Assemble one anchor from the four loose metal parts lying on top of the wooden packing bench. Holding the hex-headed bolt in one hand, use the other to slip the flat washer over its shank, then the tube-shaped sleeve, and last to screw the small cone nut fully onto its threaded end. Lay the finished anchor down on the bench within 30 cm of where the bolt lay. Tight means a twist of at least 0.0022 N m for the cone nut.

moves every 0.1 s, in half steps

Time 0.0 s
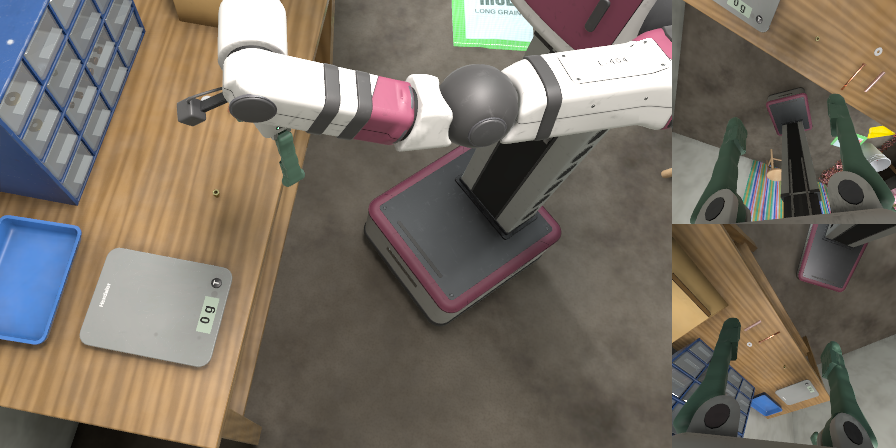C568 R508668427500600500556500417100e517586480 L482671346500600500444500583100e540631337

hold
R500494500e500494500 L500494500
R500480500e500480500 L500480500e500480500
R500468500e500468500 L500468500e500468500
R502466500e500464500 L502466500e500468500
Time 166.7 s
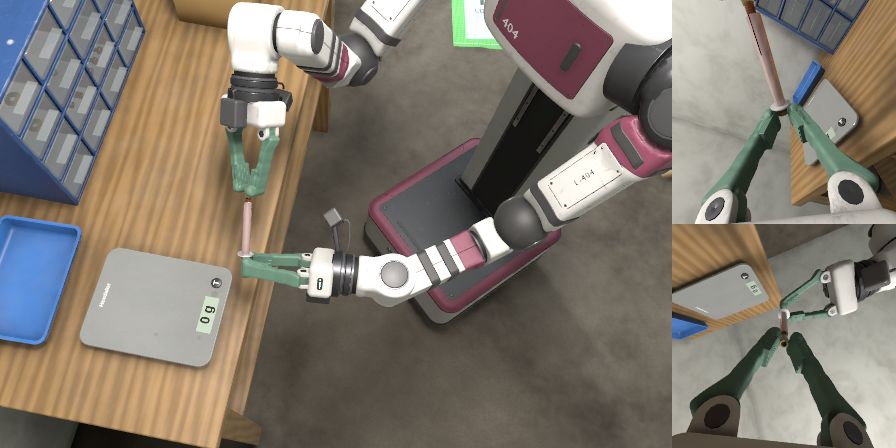C568 R474690339493565424567447448010e512700405 L471708318401500510507576564011e579713337

R500500500491574412500
R500500500491574412500
R500500500493574412500
R500500500493576412500
R500500500493576412500
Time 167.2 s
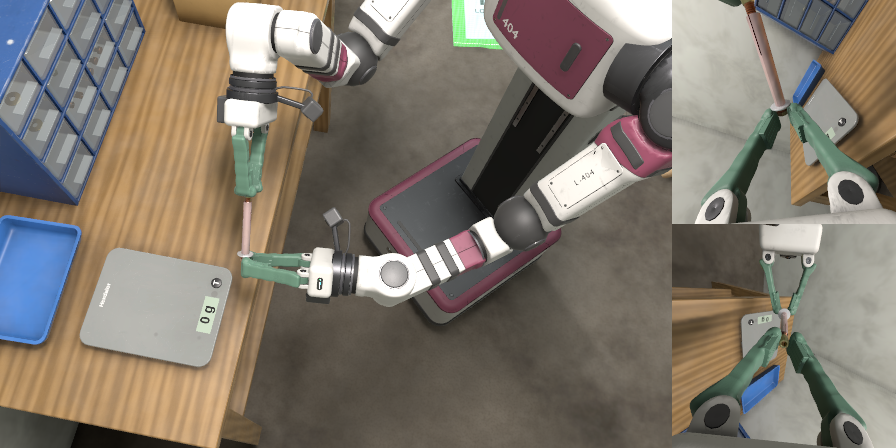C568 R473690339493565424464427441010e512700405 L471708318400500510506576564011e579713337

R502500500491572414500
R500500502493564426500
R500500502495552440500
R500498500498532464500
R502500500498514484510
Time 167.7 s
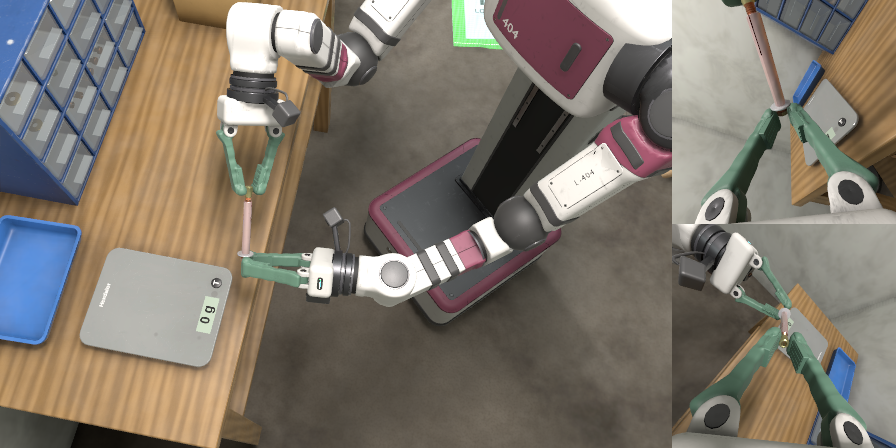C568 R473690339493565424408467481010e512700405 L471708318401500510507577564011e579713337

hold
hold
R500498500500500500500
hold
hold
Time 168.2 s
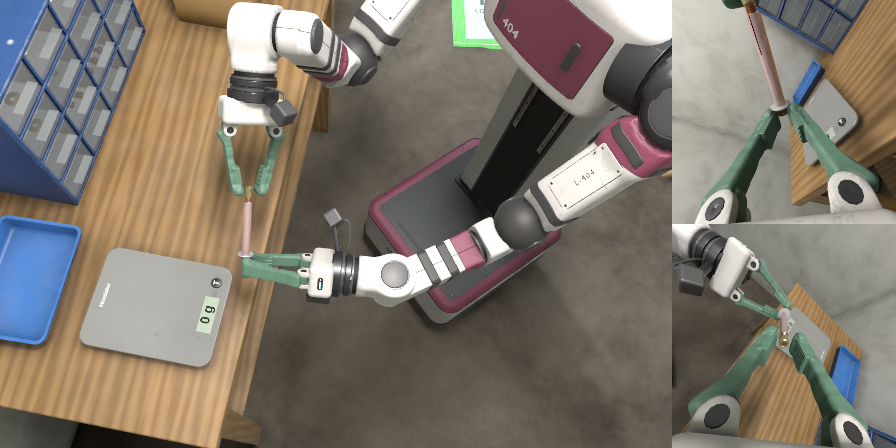C568 R474690339493564424406470483020e512700405 L471708318400500510506577564011e579713337

R500500500502494506500
R500500500504468538500
R500500500507442570500
R502500502507430582500
R502500502507426586500
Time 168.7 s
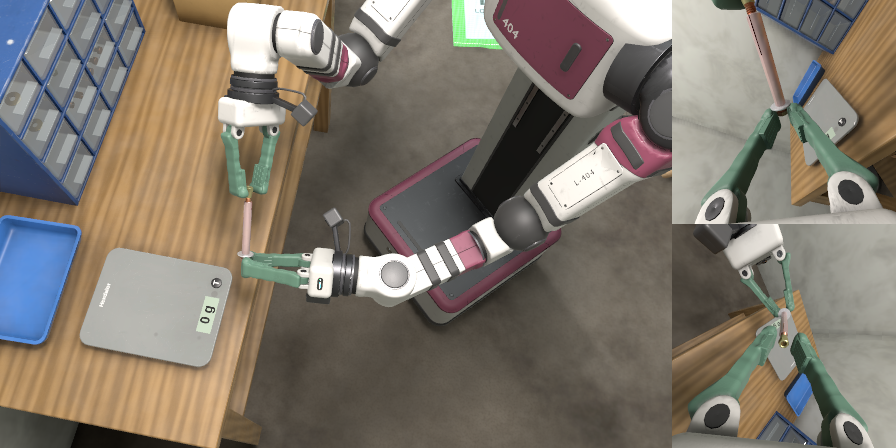C568 R474690339493565424440436451020e512700405 L471708318401500510506576564011e579713337

R500500500509426586500
R500500500509426586500
R500498500509426586500
R500498500507426586500
R500500500507426586500
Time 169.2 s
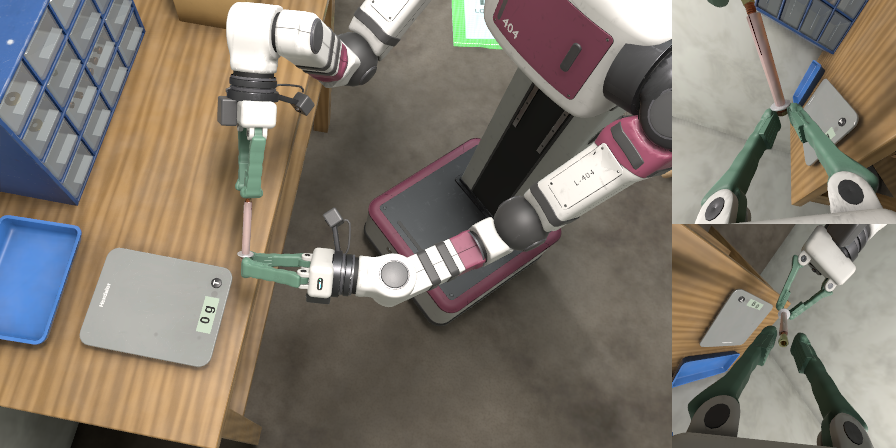C568 R473690339493565424544434439020e511700405 L471708318401500510506576564011e579713337

R500500500507428586500
R500500500507428586500
R502500500509426588500
R502500500509426588500
R500498500507428586500
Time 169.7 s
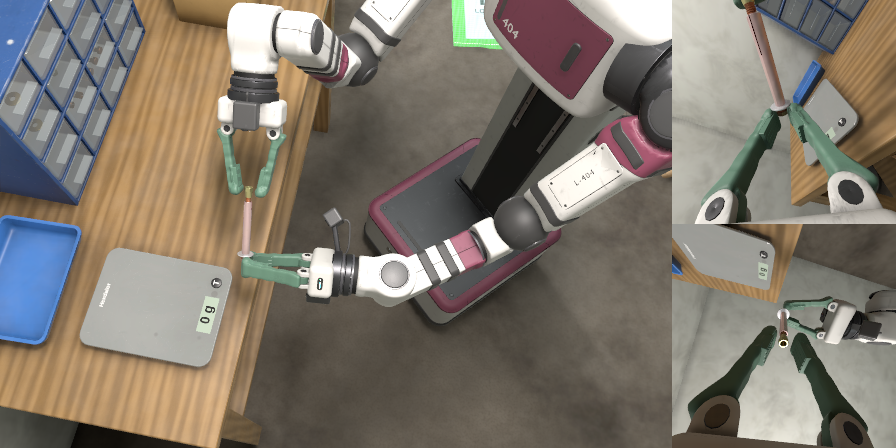C568 R474690339493565424600503493020e512700405 L471708318401500510506577564011e579713337

R500498500507428586500
R500500502509426586500
R500500500509426586500
R500500500507428586500
R502500500507428586500
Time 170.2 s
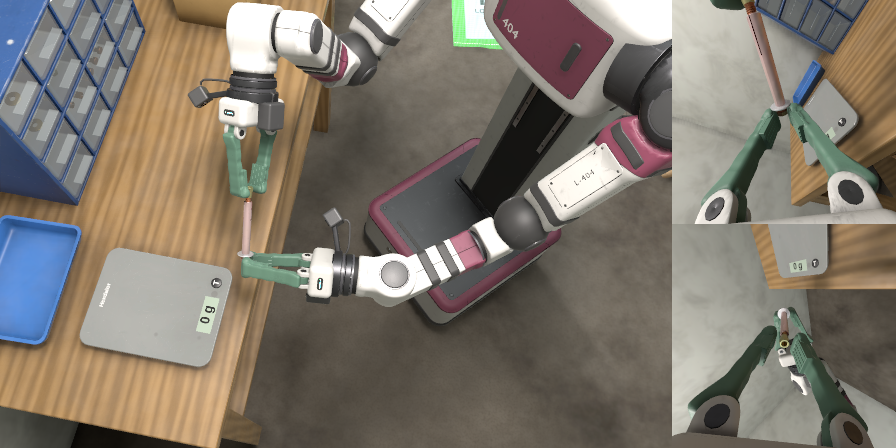C568 R473690339493564424548569554020e512700405 L471708318401500510506577564011e579713337

R502500500509426586500
R500498500509426588500
R500498500507426586500
R500500500507426586500
R500500502507432580488
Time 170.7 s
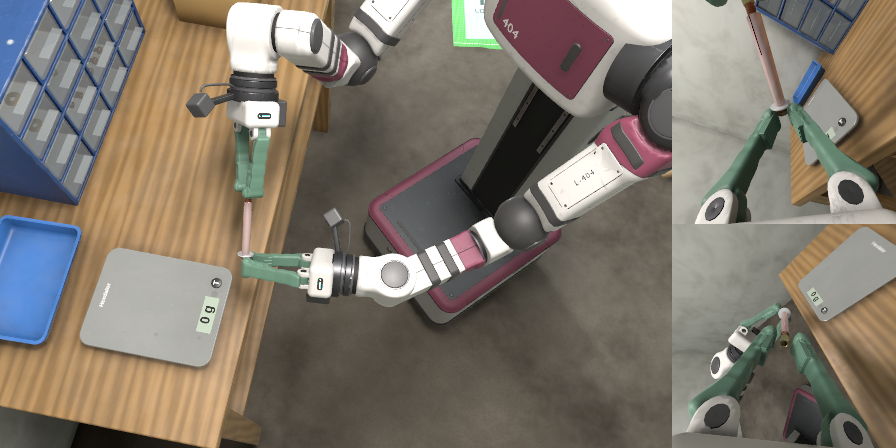C568 R473690338493564424445561557020e512700405 L471708318401500510506577564011e579713337

R500500502505460550500
R500500500502486516500
R502500500500498502500
hold
hold
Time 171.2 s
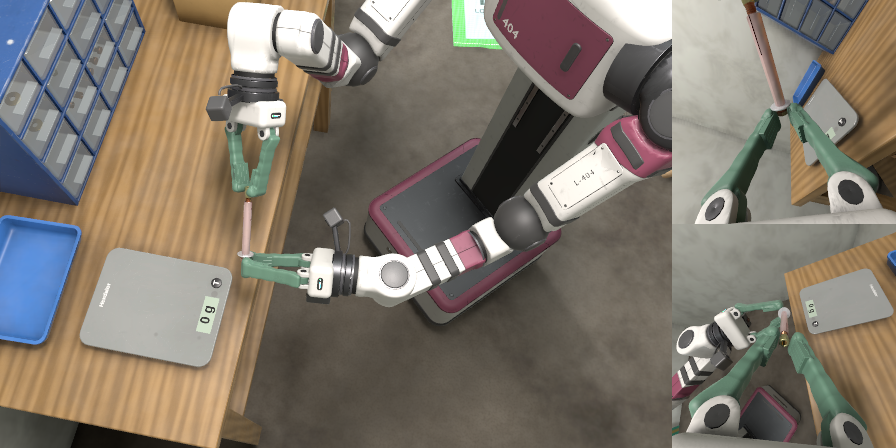C568 R474690339493564424423545546011e512700405 L471708318401500510506576564011e579713337

hold
hold
hold
hold
R500500500498532462500
R500500500493564424500
